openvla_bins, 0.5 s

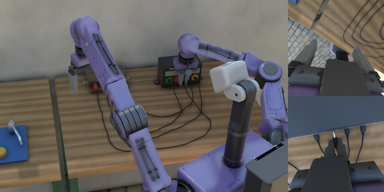R 168 -64 2075, -6 70 72, 97 -12 19, 11. L -194 -44 1652, -3 81 59, 80 -34 50, 94. Base. Camera 1227, 3 -81 -59

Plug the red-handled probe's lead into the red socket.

125 129 132 128 128 128 0 128 128 128 128 128 128 255 128 128 128
